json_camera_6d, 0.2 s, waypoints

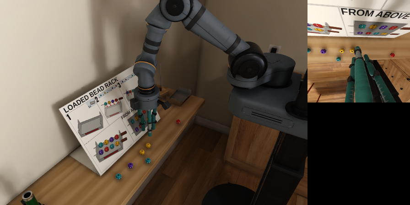R -21 115 961, 3 82 58, -18 -56 81, 36. Base. Camera 724, -2 -82 -57
{"arm": {"position": [-0.021, 0.115, 0.961], "rotation": [-0.984, 0.126, -0.128, -0.177, -0.565, 0.806], "gripper": 0.036}, "base": [0.000, 0.000, 0.000]}

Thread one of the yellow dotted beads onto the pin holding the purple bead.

{"arm": {"position": [-0.026, 0.146, 0.950], "rotation": [-0.984, 0.128, -0.127, -0.177, -0.560, 0.810], "gripper": 0.036}, "base": [0.000, 0.000, 0.000]}
